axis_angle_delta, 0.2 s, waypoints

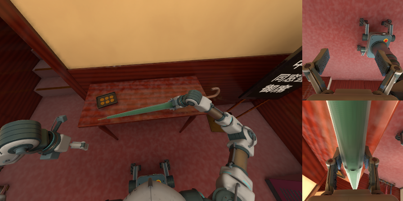R 568 -183 837, 37 30 -88, -90 -11 -42, 42. L 319 322 958, 0 0 -100, 0 -100 0, 96. Base. Head -6 56. Camera 218 -8 1446, 55 -5 -83, -10 -100 0

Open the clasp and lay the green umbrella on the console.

right position: 2.1 2.6 -0.8; rotation: -0.02 1.00 0.00 8.6; gripper: 3.2
left position: 0.0 0.1 0.0; rotation: -0.99 -0.02 -0.17 0.1
base: 0.0 0.0 0.0
